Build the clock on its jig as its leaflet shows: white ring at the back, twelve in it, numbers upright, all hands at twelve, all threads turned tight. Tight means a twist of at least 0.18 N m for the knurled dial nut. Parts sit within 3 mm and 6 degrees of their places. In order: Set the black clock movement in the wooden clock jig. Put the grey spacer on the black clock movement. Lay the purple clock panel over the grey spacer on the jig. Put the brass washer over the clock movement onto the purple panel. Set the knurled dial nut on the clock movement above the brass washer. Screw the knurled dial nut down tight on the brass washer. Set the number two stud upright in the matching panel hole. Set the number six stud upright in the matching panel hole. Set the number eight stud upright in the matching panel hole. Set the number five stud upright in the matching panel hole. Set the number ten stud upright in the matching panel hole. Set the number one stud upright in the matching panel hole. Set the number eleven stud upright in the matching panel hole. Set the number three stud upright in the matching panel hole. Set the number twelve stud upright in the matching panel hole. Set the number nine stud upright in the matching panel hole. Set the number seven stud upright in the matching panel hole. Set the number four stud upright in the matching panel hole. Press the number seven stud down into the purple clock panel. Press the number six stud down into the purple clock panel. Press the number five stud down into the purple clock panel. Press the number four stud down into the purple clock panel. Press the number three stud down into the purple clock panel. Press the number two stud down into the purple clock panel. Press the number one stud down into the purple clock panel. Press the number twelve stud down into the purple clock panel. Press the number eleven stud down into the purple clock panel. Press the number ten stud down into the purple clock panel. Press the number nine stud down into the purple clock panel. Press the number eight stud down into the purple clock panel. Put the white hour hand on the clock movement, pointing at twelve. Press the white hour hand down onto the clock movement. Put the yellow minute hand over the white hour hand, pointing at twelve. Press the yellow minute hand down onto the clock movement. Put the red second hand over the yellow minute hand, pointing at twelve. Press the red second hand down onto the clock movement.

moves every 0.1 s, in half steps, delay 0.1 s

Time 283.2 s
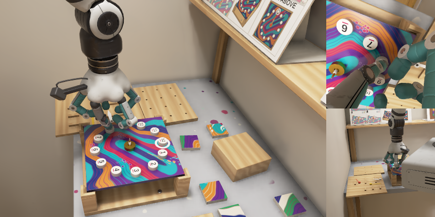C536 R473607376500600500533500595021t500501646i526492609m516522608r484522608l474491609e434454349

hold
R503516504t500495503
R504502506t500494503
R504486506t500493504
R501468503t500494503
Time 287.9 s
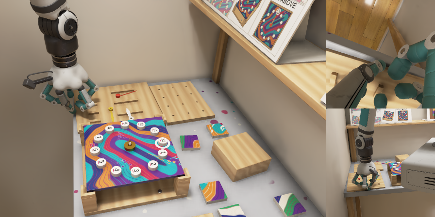C536 R442624413500600500527500596021t500499647i526492609m516522608r484522608l474491609e423467379

R540498510t500501499
R528498506
R513490501t500502500
R503476499t500502499
R495456496t500501500
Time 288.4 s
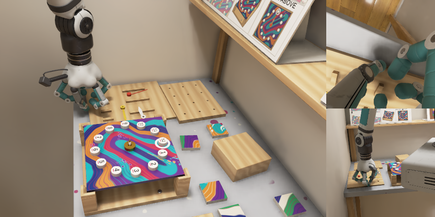C536 R450623416500600500527500596020t500500646i526492609m516522608r484522608l474491609e427469378

R493444497
R493452497t500499501
R495468496
R499484497t500499500
R501494498
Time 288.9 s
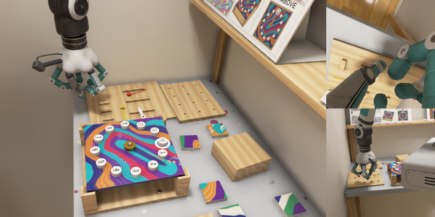C536 R449612415500600500526500596020t500500647i526492609m516522608r484522608l474491609e423461372

hold
hold
R511500505500484500500
R522500515500464500500
R539502525500440500500
R553504534500422500500
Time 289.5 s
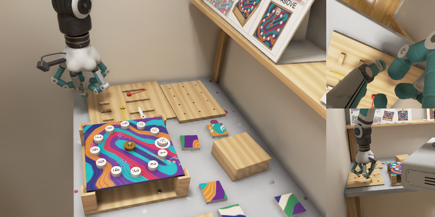C536 R451612417500600500514500599020t500500646i526492609m516522608r484522608l474491609e424462372

R559504539500414500500
R559504539502410501500
R559504539502410501500
R559504539501410498500
R558504541501410498500
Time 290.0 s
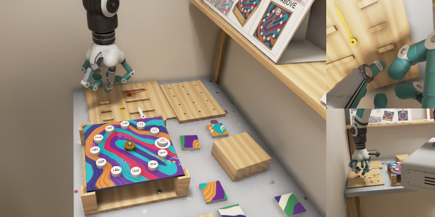C536 R466614427499600500440499580020t500500646i526492609m516522608r484522608l474491609e431470376

R555504537501414498500
R544502529501432498500
R529500518501454498500
R514500509500476500500
R504500502
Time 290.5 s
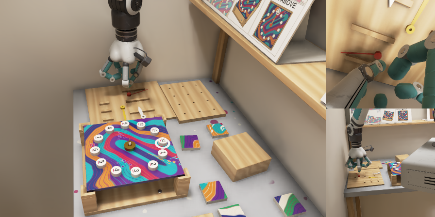C536 R479615436500600500403500525020t500500646i526492609m516522608r484522608l474491609e437478380

hold
hold
hold
R500506500
R499514502
R499520502
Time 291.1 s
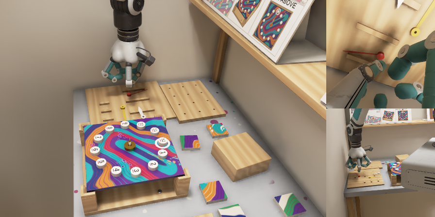C536 R479616437500600500402500521020t500500646i526492609m516522608r484522608l474491609e437479380

R499522502503500499500
R500520500
R499514497
R499506497500500500500
R497504496
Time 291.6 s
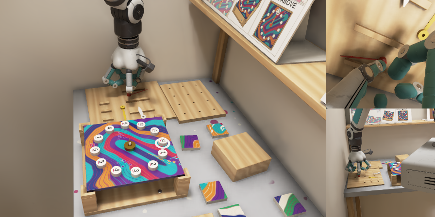C536 R480621438500600501402500521021t500501646i526492609m516522608r484522608l474491609e439482382

R494502490
R488502483
R482502478t500498502
R475502477
R473502476t500497502
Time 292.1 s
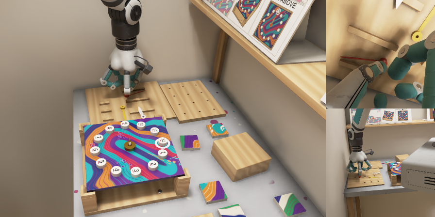C536 R478621435500600501402500521021t500502645i526492609m516522608r484522608l474491609e438481382

R474504475
R478504476
R481504480t500496502
R486504487
R494502493t500496502
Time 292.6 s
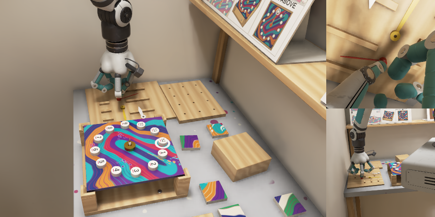C536 R472621431500600501402500521021t500501646i526492609m516522608r484522608l474491609e436477380

R498496495
R500484496t500496502
R499466497
R501454498t500501499
R499460497t500502499
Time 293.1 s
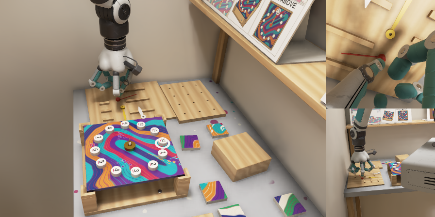C536 R471618430500600501402500521022t500497648i526492609m516522608r484522608l474491609e434474379

R499474497t500502499
R501486498
R501494498
hold
hold
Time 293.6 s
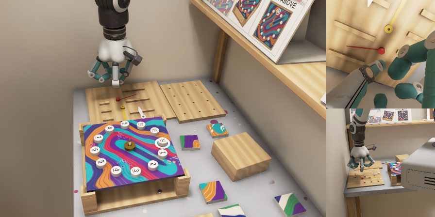C536 R471611430500600500402500521020t500500647i526492609m516522608r484522608l474491609e433471376

R510500487500506500500
R524504473500516500500
R545508451500530500500
R565512433500540500500
R573512424500546500500
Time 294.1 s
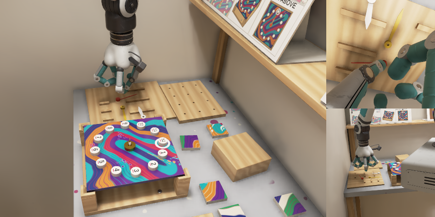C536 R479613423500600500407500537020t500500647i526492609m516522608r484522608l474491609e436471374

R570512427500544500500
R552510445500534500500
R534506465500522500500
R514500484
R503498495
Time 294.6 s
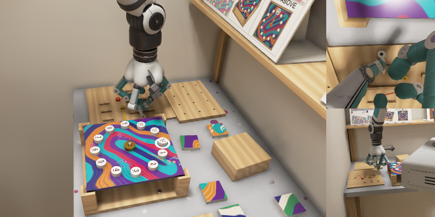C536 R493616408499600501423499563020t500500647i526492609m516522608r484522608l474491609e445473367

R498498499
hold
R499500497
R497506496
R495514496
R495520496
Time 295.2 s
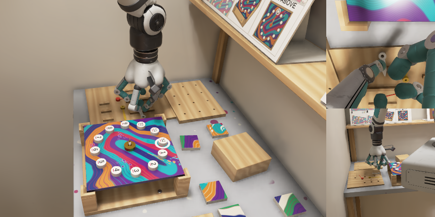C536 R493616408500600500423499563020t500500647i526492609m516522608r484522608l474491609e446473367

R497522496
R499520497
R499516497
hold
hold
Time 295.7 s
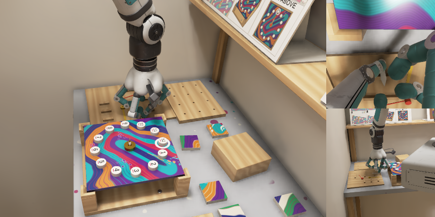C536 R493621408500600500422500563021t500501646i526492609m516522608r484522608l474491609e448476368

R504506502
R513506506t500498501
R521504512t500497502
R525504516t500496502
R525502516
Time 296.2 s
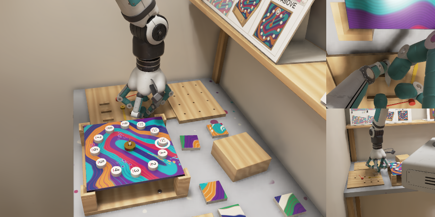C536 R495622409500600500422500563021t500502646i526492609m516522608r484522608l474491609e449478369

R525496516
R525496518t500501500
R522498519
R515498520
R504500520
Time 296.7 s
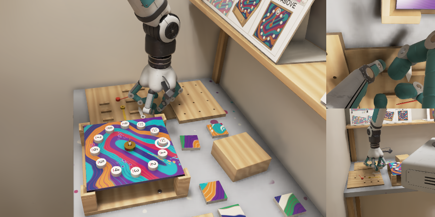C536 R502622414500600500422499563020t500500647i526492609m516522608r484522608l474491609e451483370

R500500524
R498498528
R494498531
R493498530
R491498524
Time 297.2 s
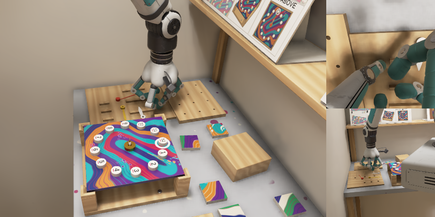C536 R503623421500600500422500563020t500500647i526492609m516522608r484522608l474491609e451486374

R493498519
R496498509
hold
R498490499
R498480499
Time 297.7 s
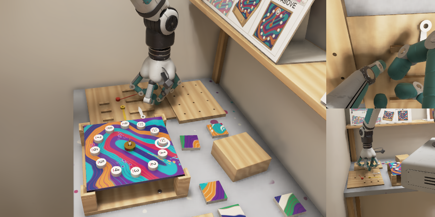C536 R501623426500600500422500563020t500500647i526492609m516522608r484522608l474491609e450487376

R498464499
R499454497
R499460497
R500472500
R498486499
